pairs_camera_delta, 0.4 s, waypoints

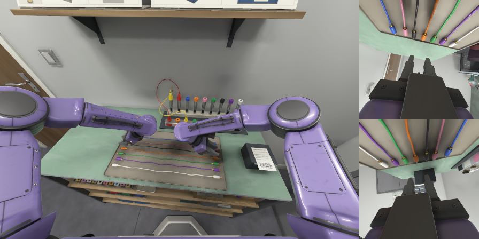R 173 155 591, 75 50 43, 9 -72 69, 28. L -292 105 622, -75 39 54, -9 73 -67, 28. Base. Head 0 46. Camera 620, 0 -70 -72

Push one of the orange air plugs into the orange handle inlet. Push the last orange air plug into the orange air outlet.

R: position x=+3 y=+20 z=+14 rotation rx=-0.5 ry=+0.3 rz=-0.6 | L: position x=-12 y=+29 z=+23 rotation rx=-1.4 ry=+0.0 rz=+2.4 | base forward=+0 left=+0 turn_left=+0.0 | head pan=-0.2 tilt=+0.0
